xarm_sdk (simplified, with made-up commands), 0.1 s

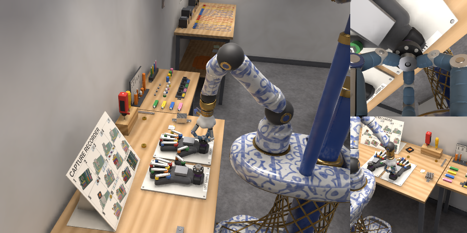R 353 -107 83, -1 -1 -100, -98 -19 1, 18, tips 0 -21 132, 15 11 132, -10 6 131. Base. Camera 290 1163 1013, 14 -83 -54, -98 -18 3
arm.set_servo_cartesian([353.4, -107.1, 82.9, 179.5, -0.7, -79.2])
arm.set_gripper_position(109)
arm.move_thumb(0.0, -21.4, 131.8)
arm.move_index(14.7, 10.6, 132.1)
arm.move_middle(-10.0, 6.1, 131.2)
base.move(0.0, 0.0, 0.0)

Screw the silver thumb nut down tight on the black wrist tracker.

arm.set_servo_cartesian([355.5, -111.6, 83.7, 180.1, -1.0, -108.2])
arm.set_gripper_position(20)
arm.move_thumb(0.0, -7.0, 123.6)
arm.move_index(0.5, -7.4, 117.1)
arm.move_middle(5.0, -0.5, 119.3)
base.move(-0.1, 0.0, 0.0)
